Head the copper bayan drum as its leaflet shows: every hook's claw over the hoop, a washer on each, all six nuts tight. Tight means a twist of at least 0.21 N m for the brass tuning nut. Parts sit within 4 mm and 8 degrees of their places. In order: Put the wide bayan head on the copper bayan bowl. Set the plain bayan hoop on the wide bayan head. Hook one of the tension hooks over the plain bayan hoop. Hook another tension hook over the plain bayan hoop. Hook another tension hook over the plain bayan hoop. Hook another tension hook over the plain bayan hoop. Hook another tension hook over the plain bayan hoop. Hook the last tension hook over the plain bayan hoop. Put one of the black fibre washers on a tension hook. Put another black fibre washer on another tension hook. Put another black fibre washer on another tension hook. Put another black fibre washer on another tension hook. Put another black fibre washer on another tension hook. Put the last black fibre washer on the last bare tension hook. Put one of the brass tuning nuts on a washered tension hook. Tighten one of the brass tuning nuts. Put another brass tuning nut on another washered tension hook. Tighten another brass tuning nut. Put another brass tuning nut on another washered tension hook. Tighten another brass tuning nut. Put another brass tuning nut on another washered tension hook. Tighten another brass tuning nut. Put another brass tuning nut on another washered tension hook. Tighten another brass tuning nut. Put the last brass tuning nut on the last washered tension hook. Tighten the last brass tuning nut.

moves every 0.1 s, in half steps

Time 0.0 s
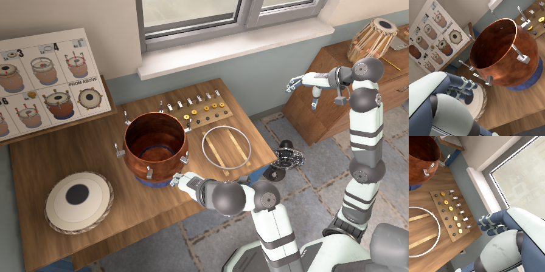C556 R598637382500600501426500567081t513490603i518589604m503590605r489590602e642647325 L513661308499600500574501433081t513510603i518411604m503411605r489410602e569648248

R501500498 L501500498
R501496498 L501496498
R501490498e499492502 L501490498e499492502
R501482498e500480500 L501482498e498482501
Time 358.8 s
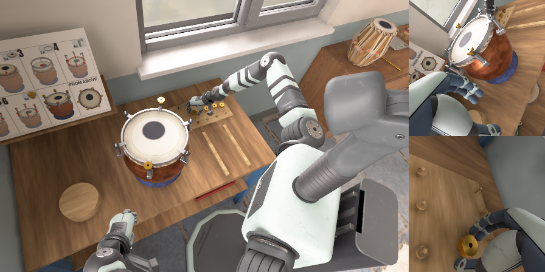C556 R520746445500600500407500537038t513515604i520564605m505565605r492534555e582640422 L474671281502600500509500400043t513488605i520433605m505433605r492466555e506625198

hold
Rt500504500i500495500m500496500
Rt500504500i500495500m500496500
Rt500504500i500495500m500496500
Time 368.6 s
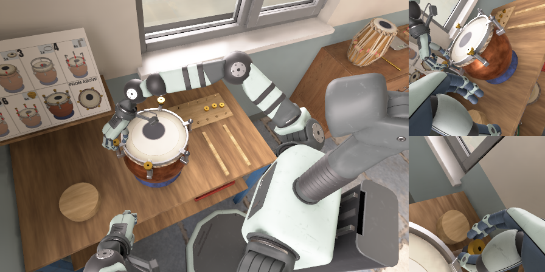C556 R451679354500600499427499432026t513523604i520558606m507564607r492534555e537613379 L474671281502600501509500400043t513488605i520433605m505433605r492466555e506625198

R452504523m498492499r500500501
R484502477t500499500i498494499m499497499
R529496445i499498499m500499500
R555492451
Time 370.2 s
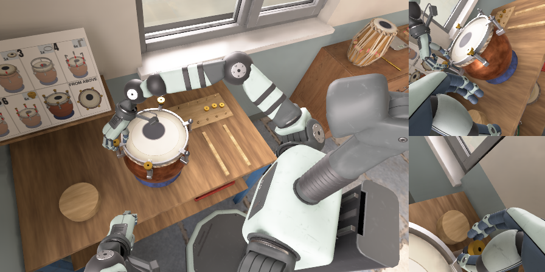C556 R451679354500600499427500432028t513521605i520558605m506564607r492534556e537613379 L474671280502600501509501400043t513488605i520433605m505433605r492466555e506625198

R453504525
R486502479
R531496442
R555492449
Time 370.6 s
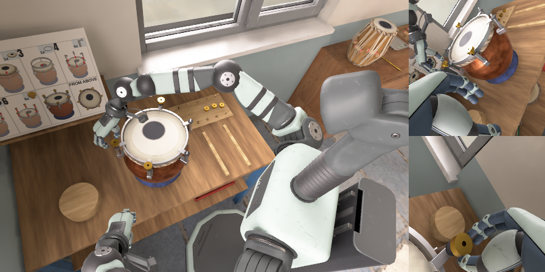C556 R446681354501600500426500433027t508518605i520558605m505558605r492534556e534615376 L473671282502600500509500400043t513488605i520433605m505433605r492466555e506625198

R559494479e529468524
R526498522t504505499
R474502560t501502500
R445504560
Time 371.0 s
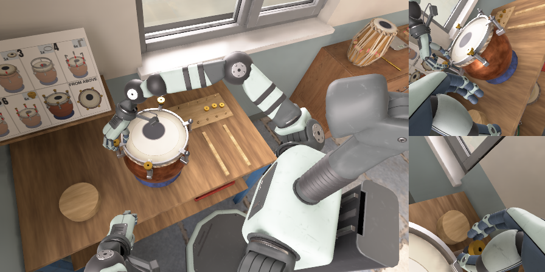C556 R451680354500600499427500432027t513521604i520558605m507564607r492534556e537613379 L475671281502600501509501400043t513488605i520433605m505433605r492466555e506625198

R451504525
R486502479
R529496445
R548494444t500499500
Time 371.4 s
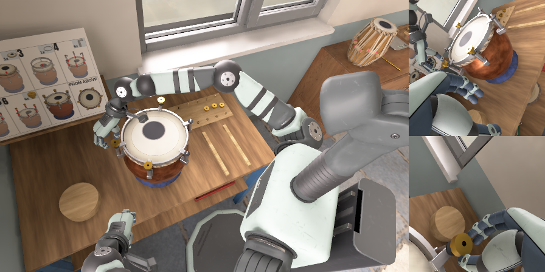C556 R446681354501600500426500433026t508519605i520558605m505558605r492534556e534615376 L473671282502600500509500400043t513488605i520433605m505433605r492466555e506625198

R534496462t505502500
Rt505506499
R500500500t501502499
Rt500501500
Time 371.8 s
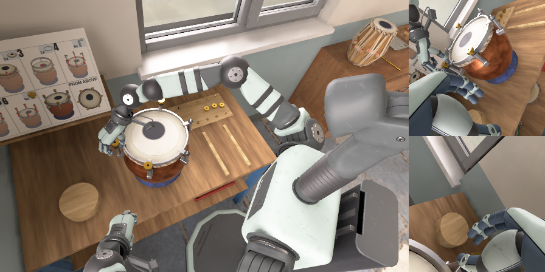C556 R450680348500600500426500433024t513521604i520558605m505558605r492534556e536612376 L474671281502600501509500400043t513488605i520433605m505433605r492466555e506625198

hold
hold
hold
R504496499
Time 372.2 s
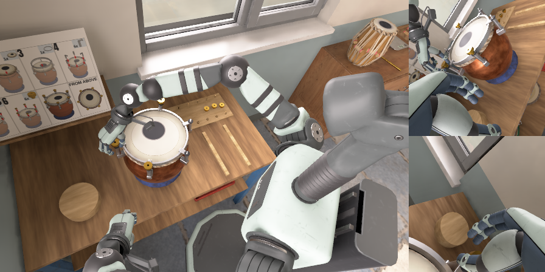C556 R450680349500600500426500433024t513521605i520558605m505558605r492534556e536612376 L474671281502600500509500400043t513488605i520433605m505433605r492466555e506625198

hold
hold
hold
hold
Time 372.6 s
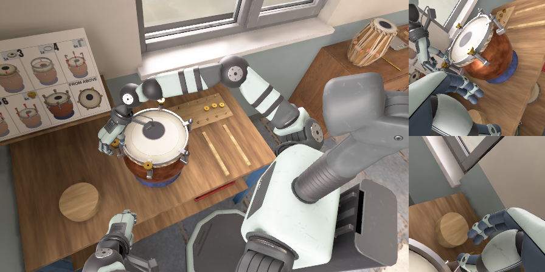C556 R450680348500600500426500433024t513521605i520558605m505558605r492534556e536612376 L474671281502600500509500400043t513488605i520433605m505433605r492466555e506625198

R521498511
R531498525
R497498552
R455500565
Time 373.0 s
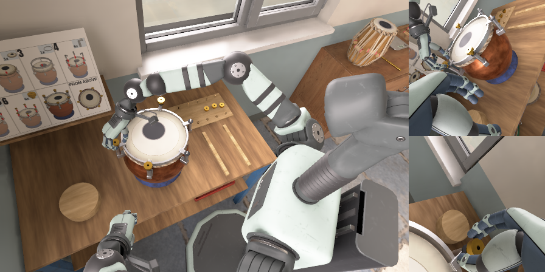C556 R451679355500600499427500432029t513521605i520560606m507565607r492534556e538611379 L475671281502600501509500400043t513488605i520433605m505433605r492466555e506625198

R447502541
R468504496m499495498
R511500456
R549496442m500500499
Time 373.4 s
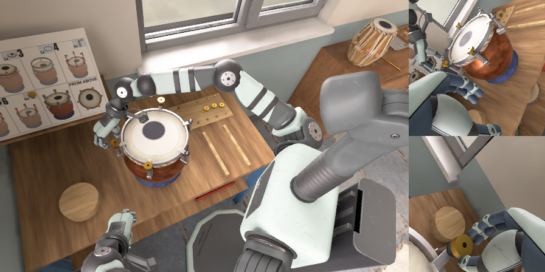C556 R447681353501600500426500433027t508518605i520558605m505557605r492534556e534616376 L473671282502600500509500400043t513488605i520433605m505433605r492466555e506625198

R559494466m500501500
R546496501t506505499m500501501
R496500547t502502500
R451502566
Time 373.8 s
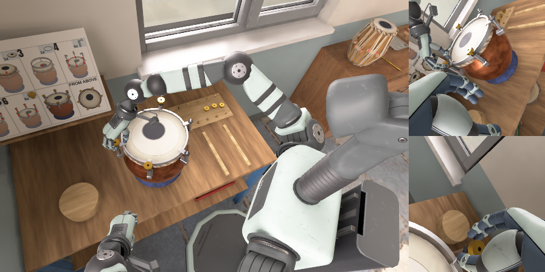C556 R451679354500600499427500432028t513521605i520558605m506564607r492534556e538611379 L475671281502600501509501400043t513488605i520433605m505433605r492467555e506625198

R443504544t499500500m499495499
R467504498
R513498455
R551494441
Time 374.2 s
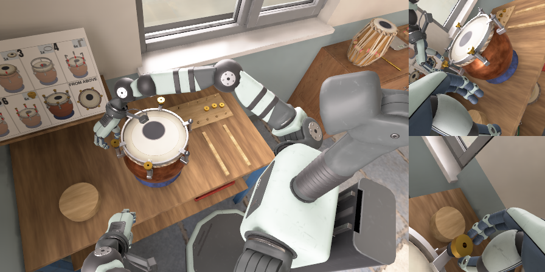C556 R447681353501600500426500433027t508518605i520558605m505557605r492534556e534616375 L473671282502600500509500400043t513488605i520433605m505433605r492466555e506625198

R559494466e530462521
R544496501t506505500
R494500549t502502500
R451502566
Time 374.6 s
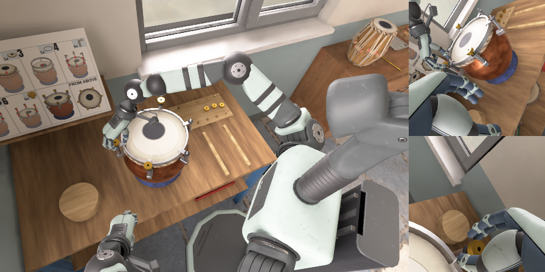C556 R451680354500600499427500432028t513521605i520559605m506564607r492534556e538612379 L474671281502600501509500400043t513488605i520433605m505433605r492466555e506625198

R445504543
R468504498
R513498453
R548494440
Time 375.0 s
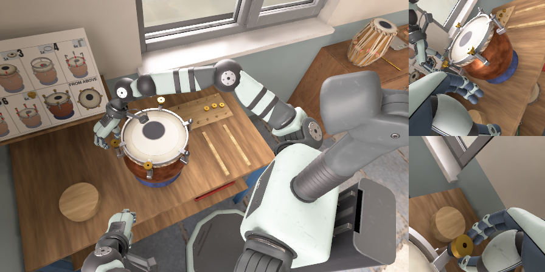C556 R447681353501600500426500433028t508517605i520558605m505557605r492534556e534616376 L473671282502600500509500400043t513488605i520433605m505433605r492466555e506625198

R559494466
R544496503t506506499
R494500549t502502500
R452502568t500501500
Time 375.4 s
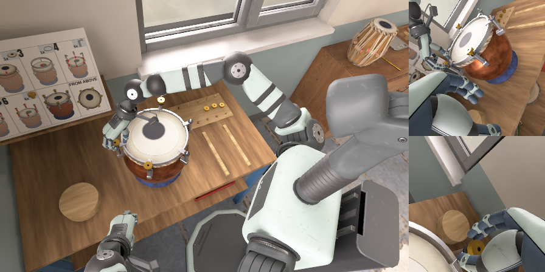C556 R451680354500600499427500432028t513521604i520559605m506564607r492534556e538612379 L474671281502600501509501400043t513488605i520433605m505433605r492466555e506625198

R445504543
R468502498
R513498453
R548494440
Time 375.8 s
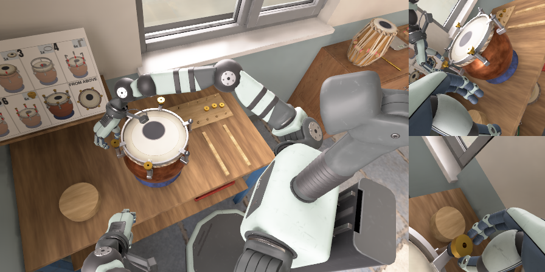C556 R447681353501600500426500433027t507518605i520558605m505557605r492534556e534616376 L474671282502600500509500400043t513488605i520433605m505433605r492467555e506625198

R559494466
R544496503t506506500
R494500549t502502500
R454502570
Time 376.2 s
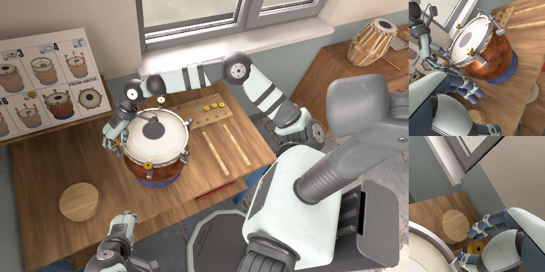C556 R451680354500600499427500432028t513521605i520559605m506564607r492534556e538611379 L474671280502600501509501400043t513488605i520433605m505433605r492466555e506625198

R457504559
R486504533
R504498507i499496500
Ri500499500
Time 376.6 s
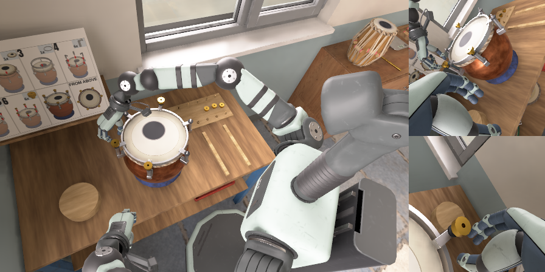C556 R447681361501600499426500433024t513521605i520558605m505557605r492534556e535617379 L474671282502600500509500400043t513488605i520433605m505433605r492466555e506625198

hold
hold
R489502480
R482500461501500502500
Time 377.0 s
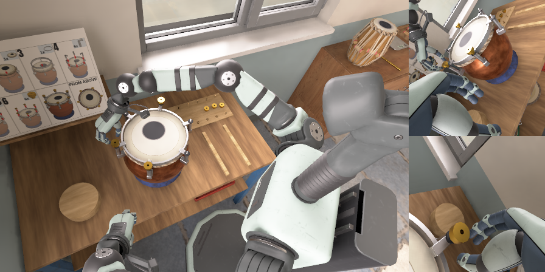C556 R445681357500600500426500433023t513521605i520557605m505557605r492534556e534618377 L474671281502600500509500400043t513488605i520433605m505433605r492466555e506625198

R511500446
R545498443e520462507
R559498466
R546496501t509509499
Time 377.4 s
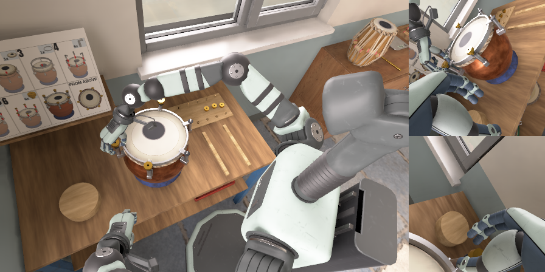C556 R452681350499600500426500433026t512519605i520557605m505557605r492534556e537611378 L474671281502600500509500400043t513488605i520433605m505433605r492466555e506625198

R498498546t503504499
R453502566
R447504541t499499500
R468502496
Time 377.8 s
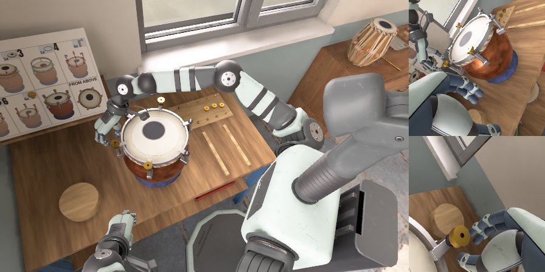C556 R444681357500600500426500433024t513521604i520558605m505558605r492534556e534618377 L473671281502600500509500400043t513488605i520433605m505433605r492466555e506625198

R513498453
R549494442
R561496465
R547496498t509508500
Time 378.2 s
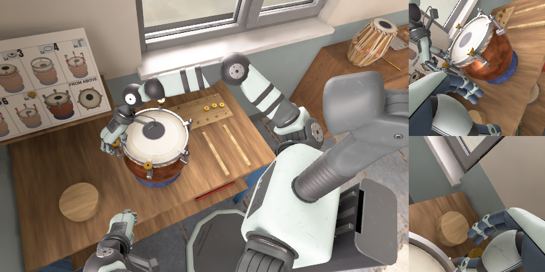C556 R453681350499600500426500433026t511519604i520558605m505557605r492534556e537611377 L474671281502600501509500400043t513488605i520433605m505433605r492466555e506625198

R496498547t504504500
R452502568t501501500
R445504541m499497499
R468504496
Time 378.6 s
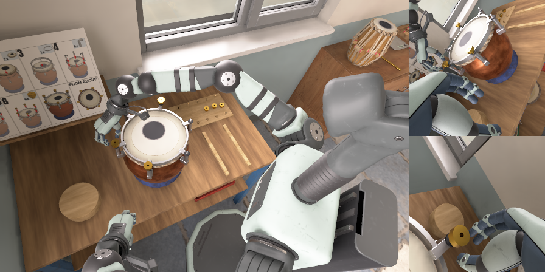C556 R444681357500600500426500433025t513521604i520558605m505558605r492534556e534618377 L473672281502600500509500400043t513488605i520433605m505433605r492466555e506625198

R513498453
R549494442
R561494465
R547496498500498500500t509507500
